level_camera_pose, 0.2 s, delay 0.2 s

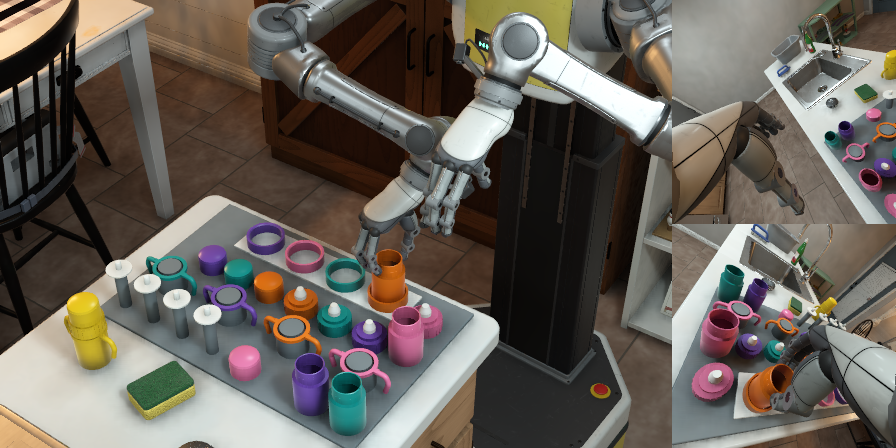R 52 1261 1453, 0 100 0, -90 0 -44, 39, tips 14 21 134, 26 77 135, 7 77 135, -11 47 60. L 139 961 1233, 0 100 0, 63 0 78, 104, tips 9 10 133, 25 -112 135, 7 -113 135, -11 -113 131. Base. Camera 1366, -2 63 78, 100 3 0
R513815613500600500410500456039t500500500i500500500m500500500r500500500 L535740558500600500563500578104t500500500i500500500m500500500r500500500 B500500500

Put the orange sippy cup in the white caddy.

R513816613500600500410500456025t501521496i498490498m500490497r500499500
